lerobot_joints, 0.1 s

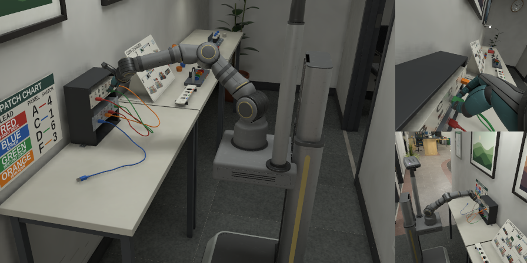R joints 26 46 51 72 -88 70 142, 671 -61 201, 62 1 -79, 1 -100 0, 1, tips 13 30 104, 13 50 105, 6 38 52. Torso joints 493. Base. Camera -33 1437 797, 19 -88 -44, -98 -22 2
{"j1.pos": 25.6, "j2.pos": 46.0, "j3.pos": 51.1, "j4.pos": 72.0, "j5.pos": -87.6, "j6.pos": 69.6, "j7.pos": 142.1, "grip.pos": 2, "thumb_x.pos": 13.1, "thumb_y.pos": 29.6, "thumb_z.pos": 103.7, "index_x.pos": 13.2, "index_y.pos": 49.6, "index_z.pos": 105.0, "middle_x.pos": 5.8, "middle_y.pos": 37.8, "middle_z.pos": 52.4, "t1.pos": 492.6, "forward.pos": 0.0, "left.pos": 0.0, "turn_left.pos": 0.0}

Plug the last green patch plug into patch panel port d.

{"j1.pos": 24.1, "j2.pos": 47.6, "j3.pos": 50.6, "j4.pos": 69.4, "j5.pos": -88.0, "j6.pos": 69.7, "j7.pos": 141.4, "grip.pos": 0, "thumb_x.pos": 18.7, "thumb_y.pos": 57.6, "thumb_z.pos": 89.7, "index_x.pos": 19.2, "index_y.pos": 20.5, "index_z.pos": 88.9, "middle_x.pos": 5.8, "middle_y.pos": 37.9, "middle_z.pos": 52.3, "t1.pos": 492.6, "forward.pos": 0.0, "left.pos": 0.0, "turn_left.pos": 0.0}
